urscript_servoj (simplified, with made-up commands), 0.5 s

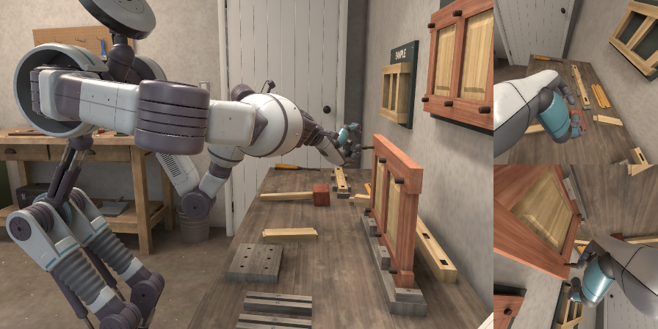R joints 114 37 -96 106 28 -24 -106, 845 89 290, 73 63 26, 4 34 -94, 12, tips 24 36 133, 26 81 135, 9 54 92. L joints 49 5 -2 139 -28 -115 89, 646 302 259, 73 -13 -67, -2 -98 18, 12, tips 24 -35 133, 26 -81 136, 9 -54 93. Torso joints 413. Base. Camera 709 -1045 466, -18 96 -22, 98 18 -2
right: servoj([1.9872, 0.6470, -1.6838, 1.8504, 0.4908, -0.4124, -1.8501])
right: rq_move(230)
right: set_thumb([0.024, 0.036, 0.133])
right: set_index([0.026, 0.081, 0.135])
right: set_middle([0.009, 0.054, 0.092])
left: servoj([0.8575, 0.0853, -0.0313, 2.4190, -0.4892, -2.0082, 1.5526])
left: rq_move(230)
left: set_thumb([0.024, -0.035, 0.133])
left: set_index([0.026, -0.081, 0.136])
left: set_middle([0.009, -0.054, 0.093])
set_torso([0.413])
set_base([0.000, 0.000, 0.0000])

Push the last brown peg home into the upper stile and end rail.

right: servoj([2.0169, 0.6388, -1.7073, 1.8128, 0.5262, -0.3775, -1.8645])
right: rq_move(231)
right: set_index([0.026, 0.080, 0.135])
right: set_middle([0.009, 0.054, 0.093])
left: set_thumb([0.025, -0.036, 0.133])
left: set_middle([0.009, -0.054, 0.092])
